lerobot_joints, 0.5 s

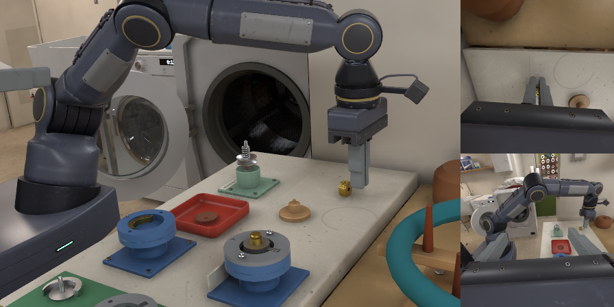R joints 13 15 5 95 55 96 68, 399 -115 274, -18 97 -15, 98 17 -3, 110. L joints -17 61 -63 51 33 80 154, 625 312 33, 1 0 -100, 0 -100 0, 4. Torso joints 435. Camera 975 -435 368, -60 74 -32, 79 60 -8
{"right_j1.pos": 13.2, "right_j2.pos": 15.2, "right_j3.pos": 5.1, "right_j4.pos": 95.5, "right_j5.pos": 55.3, "right_j6.pos": 96.0, "right_j7.pos": 68.2, "right_grip.pos": 100, "left_j1.pos": -16.5, "left_j2.pos": 60.9, "left_j3.pos": -62.6, "left_j4.pos": 51.1, "left_j5.pos": 33.1, "left_j6.pos": 80.1, "left_j7.pos": 154.2, "left_grip.pos": 4, "t1.pos": 434.9}

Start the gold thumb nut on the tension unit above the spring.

{"right_j1.pos": 13.2, "right_j2.pos": 15.2, "right_j3.pos": 5.1, "right_j4.pos": 95.5, "right_j5.pos": 55.3, "right_j6.pos": 96.0, "right_j7.pos": 68.2, "right_grip.pos": 100, "left_j1.pos": -17.8, "left_j2.pos": 59.9, "left_j3.pos": -62.9, "left_j4.pos": 54.2, "left_j5.pos": 32.7, "left_j6.pos": 78.7, "left_j7.pos": 153.4, "left_grip.pos": 0, "t1.pos": 434.9}
